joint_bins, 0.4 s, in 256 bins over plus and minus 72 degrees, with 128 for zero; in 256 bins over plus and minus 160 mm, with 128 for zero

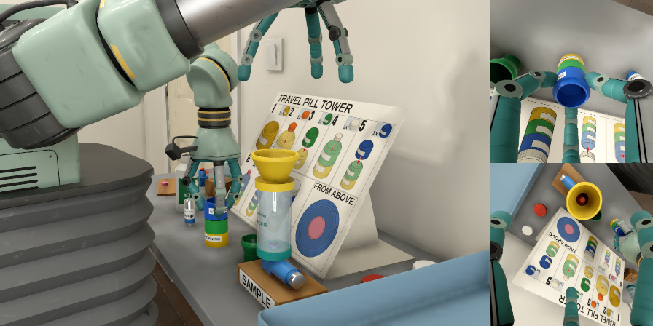R joints 119 42 -82 108 -112 138 110, 401 -202 324, 0 0 -100, 0 100 0, 142, tips 0 -82 147, 71 41 147, -71 41 147. L joints 116 7 -121 116 -94 66 -154, 381 0 76, 1 0 -100, -59 81 0, 37, tips 0 27 146, 23 -13 145, -23 -14 146. Torso joints 335. Base. Camera -51 -686 340, 57 79 -22, 81 -59 0

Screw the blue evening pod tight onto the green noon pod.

128 128 128 128 128 128 128 255 128 128 128 128 128 128 128 128 128 129 128 128 128 128 128 125 69 128 147 136 150 114 140 104 114 141 128 128 128 128
